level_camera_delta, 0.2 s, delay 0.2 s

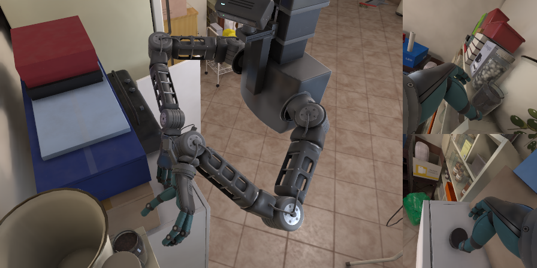R -120 940 673, 0 100 0, -24 0 -97, 69, tips 15 5 124, 21 89 126, 4 89 125, -12 89 122. L -111 673 327, -70 42 -57, -63 0 77, 81, tips 15 1 125, 21 -95 125, 4 -95 125, -12 -96 122. Base. Camera 2156, 0 73 69, 100 0 0

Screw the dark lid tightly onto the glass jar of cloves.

R495543503500500500498t500501500i500498500m500499500r500498500 L469509473500487500495t500499500i500501500m499501500r500501500 B500500500
